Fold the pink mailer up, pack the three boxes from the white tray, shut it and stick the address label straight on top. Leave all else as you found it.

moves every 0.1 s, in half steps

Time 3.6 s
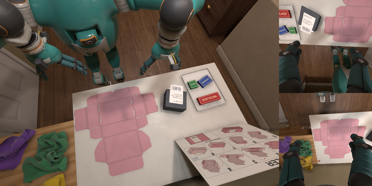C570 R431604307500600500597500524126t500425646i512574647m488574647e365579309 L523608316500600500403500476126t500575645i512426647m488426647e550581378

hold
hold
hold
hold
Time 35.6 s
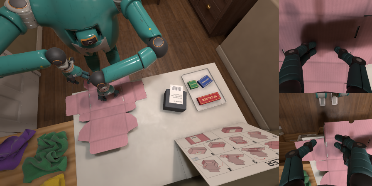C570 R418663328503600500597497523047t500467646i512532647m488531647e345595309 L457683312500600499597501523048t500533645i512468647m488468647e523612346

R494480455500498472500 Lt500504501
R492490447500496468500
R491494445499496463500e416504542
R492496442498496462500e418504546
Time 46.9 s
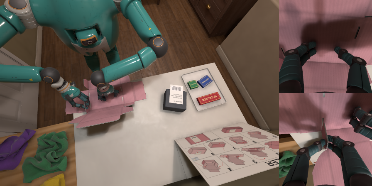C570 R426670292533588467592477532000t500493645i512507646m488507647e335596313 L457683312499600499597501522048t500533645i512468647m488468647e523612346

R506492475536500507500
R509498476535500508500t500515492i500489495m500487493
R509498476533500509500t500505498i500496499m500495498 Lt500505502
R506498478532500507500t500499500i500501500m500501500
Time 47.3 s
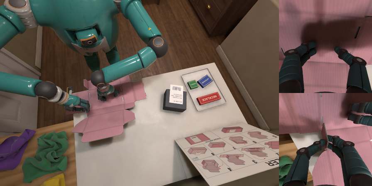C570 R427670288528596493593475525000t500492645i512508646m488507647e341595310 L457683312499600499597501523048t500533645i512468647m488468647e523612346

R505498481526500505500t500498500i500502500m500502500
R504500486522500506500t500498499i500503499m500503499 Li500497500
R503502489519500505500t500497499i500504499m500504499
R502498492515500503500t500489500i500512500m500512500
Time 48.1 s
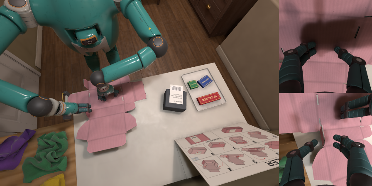C570 R428662285523596515595474519044t500469645i512529647m488530647e348594309 L457683312500600499597500523048t500532645i512467646m488468647e523612346

R500460504t500498500m500502500e495480503 Li500499501
R501472502e497486502 Lm500501500
R500486500e498492501 Lt500506501
Li500500501
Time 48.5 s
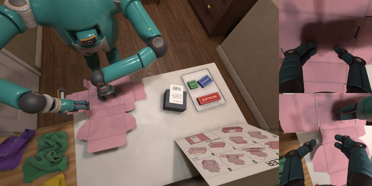C570 R428656286523596515595474519048t500467645i512532647m488532646e347591309 L457683312500600499597501523048t500533645i512467647m488468647e523612346

hold
Lm500499500
L505518501
L508506502
L514490504t500505502
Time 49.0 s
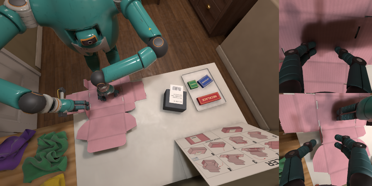C570 R427656286523596515595474519048t500467645i512532647m488532647e347591309 L457683312499600500597501523050t500534646i512467647m488468647e523612346

L522464510500500504500i500501500
R501498502 L526444517499500510500t500498500
R505500509499500503500 L533452532498500520500t500496499i500501499
R511502519497500506500 L537468543497500527500t500496499
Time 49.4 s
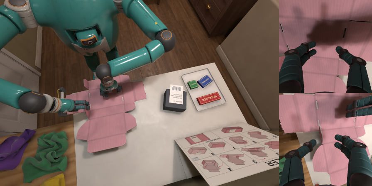C570 R428656286522596515595475519048t500467645i512532647m488532647e348590309 L462673316491600499597509523051t500536646i512467647m488468647e533608353

R524502541491500512500 L542480552499500533500e586494587
R536502562487500517500 L541488557498500536500e584494599
R544508574487502521500 L539490558496500537500
R545516573487502521500 L541492557497500539500
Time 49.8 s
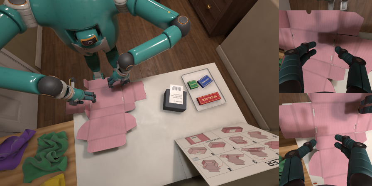C570 R435656298510599507597488520048t500467645i512532647m488532647e356586308 L471669328465594496591534522049t500534646i512468647m488468647e551607374

R543536554489500516500 L542492559497500539500
R538558533493500511500 L542494559499500538500
R528578516e553534495 L540496556498500536500
R520586502e535542496 L537502550497498534500
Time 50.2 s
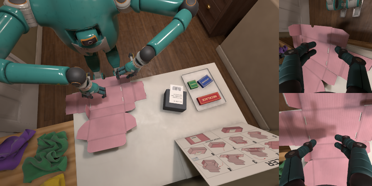C570 R443668306501600501598499520048t500467645i512532647m488532647e370589307 L479667341440580494577559522049t500534646i512468647m488468647e561603400

R511580498e521544497 L535524540497498527500
R504570500 L531546528498500517500
R500550500 L519560517
R500530500 L506564506499502503500
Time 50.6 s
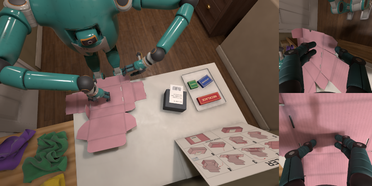C570 R444682306501600501598499520048t500467645i512532647m488532647e374597306 L485675348430571492568570522049t500534646i512468647m488468647e563603410

R500520500 L487554498
L474534492
R497520499 L469504490
L467480491501500497500
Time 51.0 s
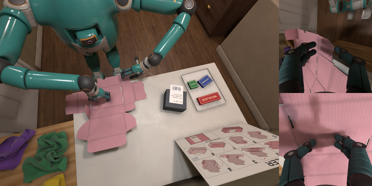C570 R445682306501600500598499520048t500466645i512531646m488531646e374597306 L481682347429570493568571521049t500534646i512468647m488468647e562610406

Rt500502501 L469460490502500492500
L469448490504502486500e497470467
Rm500501501 L460450491505502481500t500499499
L450458490506502475500t500498499
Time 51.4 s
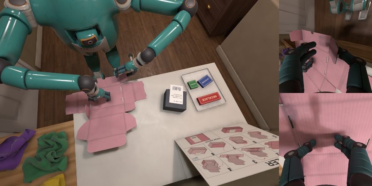C570 R445682306501600500598499520048t500466645i512532646m488532646e374598306 L473673346436577495575563522050t500535646i512468647m488468647e561606398

Rt500502502 L443472485505502474500
Ri500501501 L439490483506502475500
L440506484506502478500t500497500
L443520485504500484500
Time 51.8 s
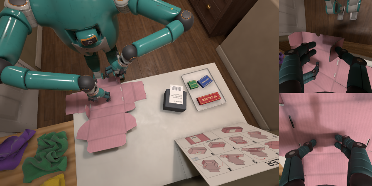C570 R444682306500600500598500520048t500467646i512532647m488532647e374597306 L461670343452588500586547522049t500534645i512468647m488468647e554609378

Rm500501500 L451530487503500489500t500497500
Ri500500499 L462534490
L477530493
L490524494
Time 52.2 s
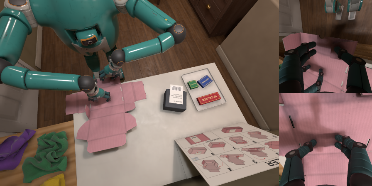C570 R444682306500600500598500520048t500467646i512532646m488532647e375597306 L452677341457590501588542523047t500532645i512468647m488468647e547616368

Rt500501500 L496514498
hold
Lt500501500
Ri500500501 L501502497t500502500
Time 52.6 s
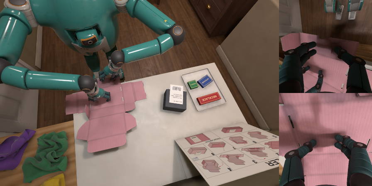C570 R445682306500600500598500520048t500467645i512532646m488532646e375598306 L452678341457590500588542523046t500531645i512468647m488468647e546616368

Rt500502501 L506496499
L513486499t500502501
L527470503t500503501
L541460506
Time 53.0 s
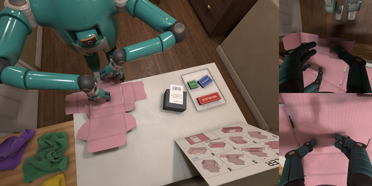C570 R444682306500600500598500520048t500467645i512532647m488532646e374598306 L455675342457590500588542523048t500533645i512468647m488468647e549614370

Rm500500501 L552464509
L558476512500500504500t500499500
L554494513498500513500t500499500e537472575
L547510509496498521500
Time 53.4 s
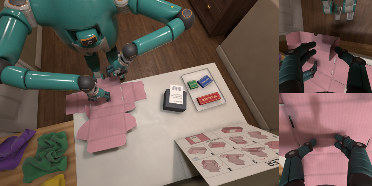C570 R444682306500600500598500520048t500467646i512532647m488532647e374597306 L466669345453588500586546523049t500533646i512468647m488468647e556606384

L537524508496498528500
L527536507494496534500
L519546505492496535500
L510552501492496535500
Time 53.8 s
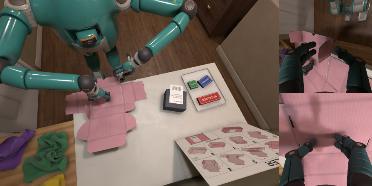C570 R444682306500600500598500520048t500467646i512532647m488532647e374597306 L472676347433574495572566522048t500533646i512468647m488468647e561608399

L495550496492496530500
L480544493493498520500
L467524491495500512500
Ri500500499m500501500 L460500491
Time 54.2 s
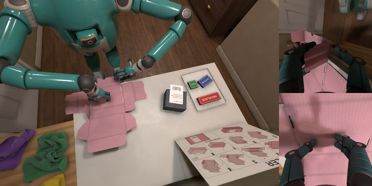C570 R445682306500600500598500520048t500467646i512532647m488532647e374597306 L468684346422562490559578520048t500533646i512468647m488468647e561619401

L468480493498500501500e496492477
L479464496495500499500
Ri500501500 L490454492495500499500
L496448486495500499500
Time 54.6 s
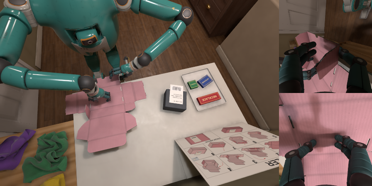C570 R444682306500600500598500520048t500467646i512532646m488532646e374597306 L463678345422562488559579518054t500539646i512468647m488468647e560615398

L502448471493500500500t500493499
Ri500500501 L505454460493500500500t500491499
L506466459493500500500t500489498
L506476462493500500500t500487498
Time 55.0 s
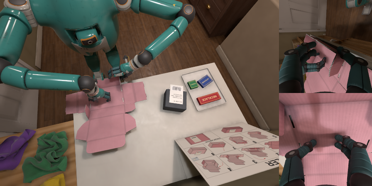C570 R445682306500600499598500520047t500468645i512532647m488532647e374597306 L464669339422561486560579515054t500538646i512468647m488468647e561612397

L504486475t500488498
L501492486
Lt500493499
L501500495499502498500
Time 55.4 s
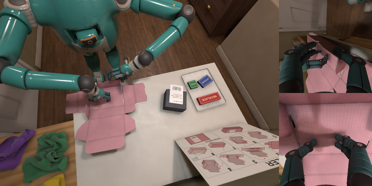C570 R445682306500600499598500520047t500468645i512532647m488533647e374597306 L464667336422561485560579514046t500530645i512468647m488468647e560612396

Rt500500501 L506502503t500496500
Rm500499500 L514504512500500496500t500497500
Rt500499500 L528508523503500494500t500499500
Ri500499500 L542512529507500491500t500501500
